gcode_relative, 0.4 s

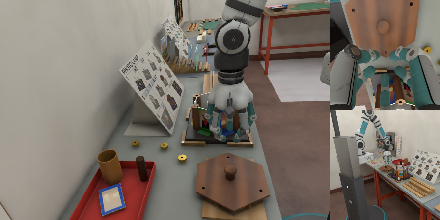R 402 -100 133, 0 0 -100, 21 -98 0, 40, tips 0 -29 146, 26 -9 146, 16 22 146, -16 22 146, -26 -8 146. Base. Camera 608 387 502, -8 -87 -48, -98 15 -12

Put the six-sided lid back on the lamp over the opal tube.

G91 G1 X7.3 Y21.0 Z-3.1 A0.0 B0.0 C0.0 S45.8
